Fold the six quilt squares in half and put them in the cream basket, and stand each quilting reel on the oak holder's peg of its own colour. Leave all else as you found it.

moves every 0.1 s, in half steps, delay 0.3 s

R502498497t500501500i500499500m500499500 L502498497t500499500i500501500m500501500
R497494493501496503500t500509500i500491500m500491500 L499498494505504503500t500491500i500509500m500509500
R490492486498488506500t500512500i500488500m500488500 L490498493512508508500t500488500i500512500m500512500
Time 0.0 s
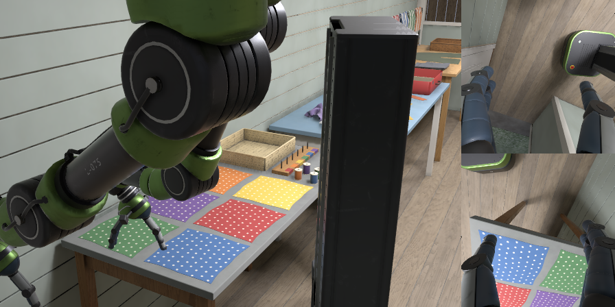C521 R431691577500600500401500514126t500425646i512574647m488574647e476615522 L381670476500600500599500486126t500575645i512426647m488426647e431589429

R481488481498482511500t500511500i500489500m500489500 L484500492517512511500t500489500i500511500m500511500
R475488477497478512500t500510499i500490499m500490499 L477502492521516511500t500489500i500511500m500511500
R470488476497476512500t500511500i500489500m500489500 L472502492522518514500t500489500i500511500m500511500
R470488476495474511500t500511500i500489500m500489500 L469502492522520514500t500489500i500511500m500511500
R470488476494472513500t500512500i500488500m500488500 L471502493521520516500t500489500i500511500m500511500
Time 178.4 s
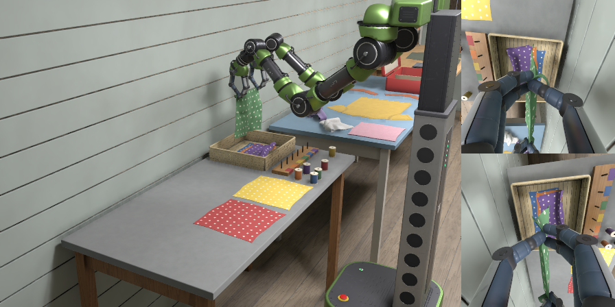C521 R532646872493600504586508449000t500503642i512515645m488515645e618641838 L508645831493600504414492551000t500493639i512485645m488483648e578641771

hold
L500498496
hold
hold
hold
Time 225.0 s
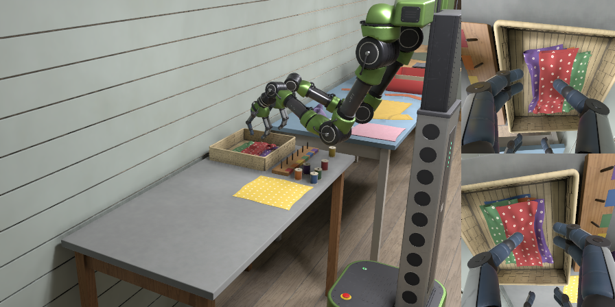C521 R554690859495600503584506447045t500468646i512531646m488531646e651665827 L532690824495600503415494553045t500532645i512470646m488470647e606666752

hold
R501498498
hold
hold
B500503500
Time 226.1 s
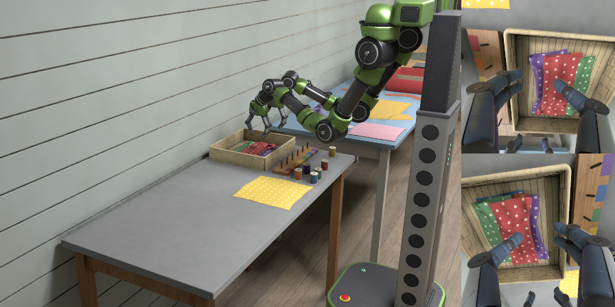C521 R553689855500600499585500447045t500468646i512531646m488531646e646664825 L530689820499600499415500553045t500532645i512470646m488470647e601664752

B499564499
B499567499
B499570499
B499570499
B499569499
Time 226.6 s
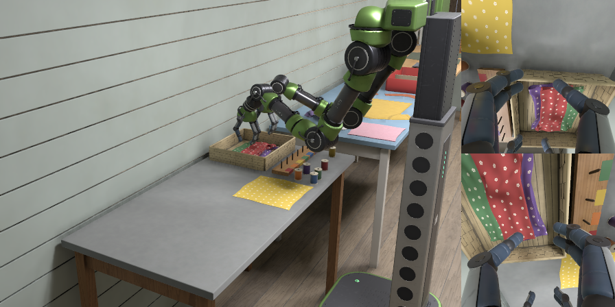C521 R538689830500600500585500447045t500468646i512531646m488531646e633664802 L515689795500600500415500553045t500532645i512470646m488470647e588664729

B499565500
B499560500
B499552499
B499544499
B500534500
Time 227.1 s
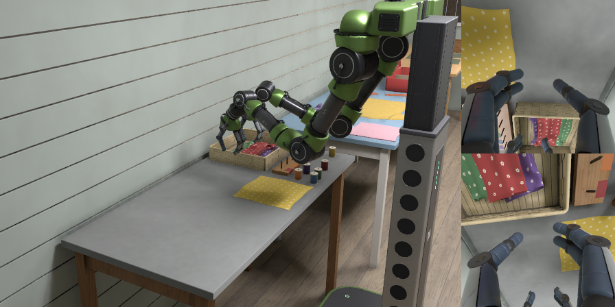C521 R520689800500600500584500446045t500468646i512531646m488531646e615664772 L497689765500600500416500554045t500532645i512470646m488470647e569664699

B500524500
B500512500
hold
hold
hold
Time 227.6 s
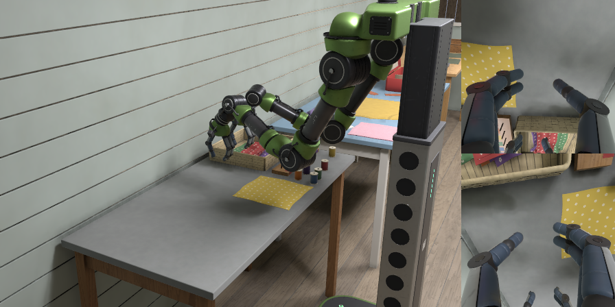C521 R510689785500600500584500446045t500468646i512531646m488531646e604664754 L488689749500600500416500554045t500532645i512470646m488470647e558664681

hold
hold
hold
hold
hold
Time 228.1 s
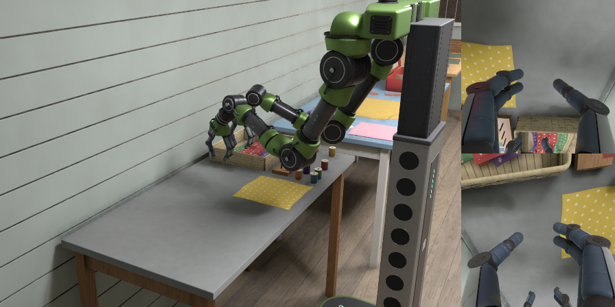C521 R511689785500600500584500446045t500468646i512531646m488531646e604664753 L488689750500600500416500554045t500532645i512470646m488470647e558664680

R506500499 L506498499
R519502489 L519502489
R540506476 L540506476
R565512459 L565514459
R584516447 L584516447
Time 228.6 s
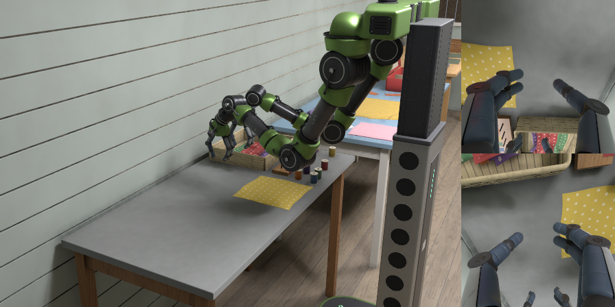C521 R511689785500600500584500446045t500468646i512531646m488531646e604664753 L488689749500600500416500554045t500532645i512470646m488470647e558664680

R596520440 L596520440
R600520438 L600520438
R601522439 L600522438
R600522438 L600522438
R600522438499498497500 L600522438499498497500
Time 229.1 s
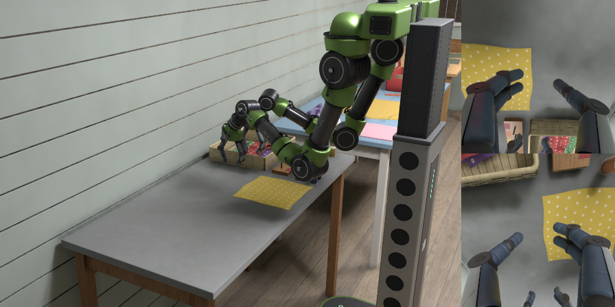C521 R525692776499600500584501446045t500468646i512531646m488531646e616669749 L503692740499600500416499554045t500532645i512470646m488470647e568670671

R597522439 L600522438
R587518447 L588518445
R573516457 L574516455
R554510468 L552510467500500500500
R536508478 L536508478
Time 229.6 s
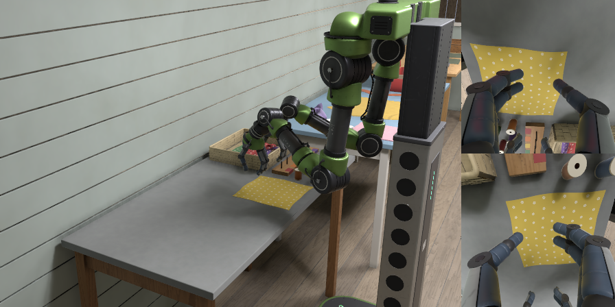C521 R545697763500600500585500447045t500468646i512531646m488531646e637674743 L523697728500600500415500553045t500532645i512470646m488470647e583674655

R519504489
L509502494
R504500498
hold
hold
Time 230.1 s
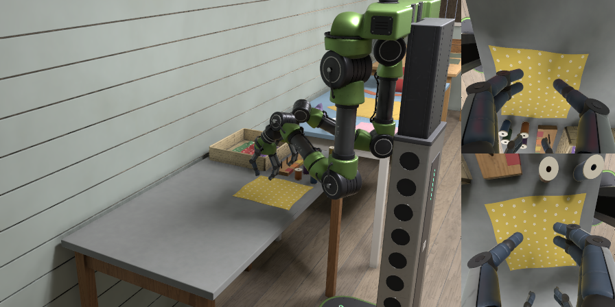C521 R555699758500600500585500447045t500468646i512531646m488531646e649675741 L532699722500600500415500553045t500532645i512470646m488470647e590675645

R501514503 L503514502
R500532507 L503532507
R500556512500498500500 L502556511500498500500
R500570514 L501572513
R500580512 L501582510
R502584508 L500582507
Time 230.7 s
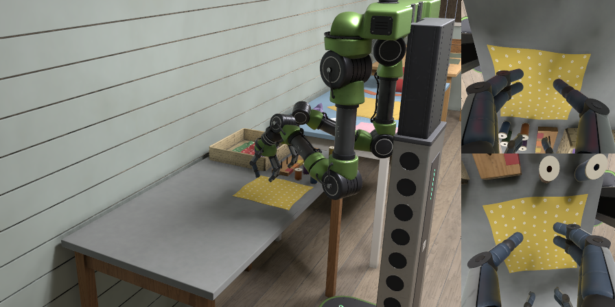C521 R555702759501600500585499447045t500468646i512531646m488531646e650675741 L533702723500600500415500553045t500532645i512470646m488470647e590674644

R501576503 L501574503
R502562501 L502562501
R500544500 L503544499
R503530499 L501530498
R501516498 L501516498
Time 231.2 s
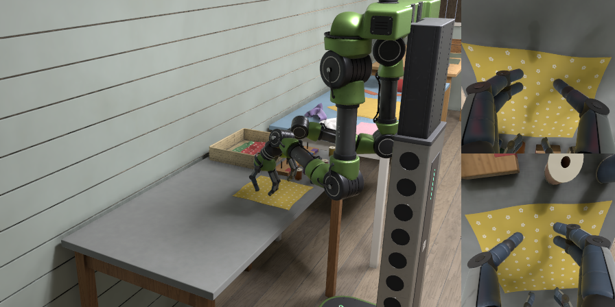C521 R554718761501600500585499448045t500468646i512531646m488531646e653674741 L532718725500600500415500552045t500532645i512470646m488470647e591674642

hold
hold
hold
Rt500505500i500496500m500496500 Lt500496500i500504500m500505500
hold
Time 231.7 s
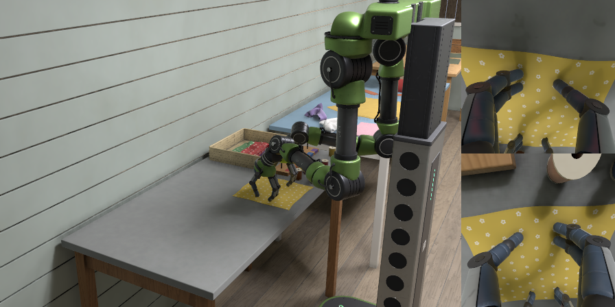C521 R554723761500600500585500448045t500468645i512531646m488531646e654674741 L532723725500600500415500552045t500532645i512470646m488470646e591674642

Rm500495500 Lt500496500
Rt500500499i500496500m500495500 Lt500496500i500504500m500505500
Rt500499500i500495500m500496500 Lt500496500i500505500
Rm500496500 Lt500496500m500505500
R500502500500498500500i500495500m500496500 Lt500496500i500505500m500505500
Ri500495500m500496500 Lt500496500i500505500m500505500
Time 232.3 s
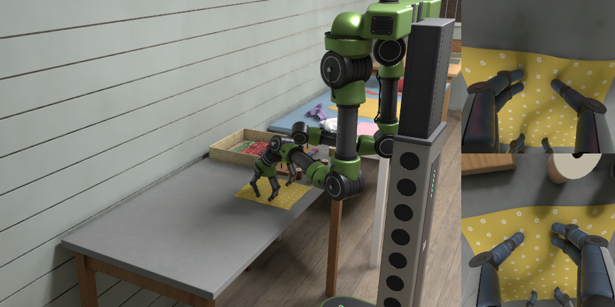C521 R554723761500600500585500448040t500470646i512528646m488526646e654674741 L533723725500600500415500552040t500528645i512471646m488471647e591674642

R500504500m500496500 Lt500496500i500505500m500506500
Ri500499500m500496500 Lt500496501i500506500
Rm500496500 Lt500496500m500501499
Rm500496500 Lt500495500i500502499m500501499
Rm500496500 Lt500494499
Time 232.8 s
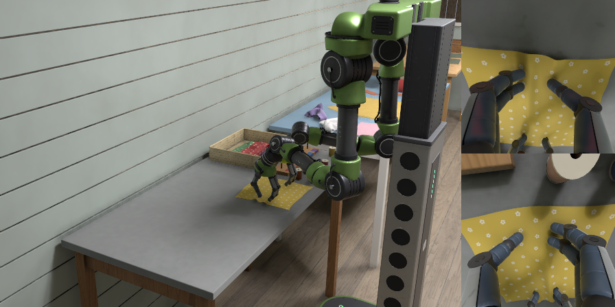C521 R554723761500600500586500448038t500468646i512527647m488521646e654674740 L533723725500600500415500552033t500522645i512473647m488472647e591674642

Ri500499500m500496500 Li500502499
Ri500499500m500496500 Lt500495500i500501500
Rm500495500 Lt500496500i500501500
Rm500495500 Lt500496500
Rm500495500 Lt500495500i500501500
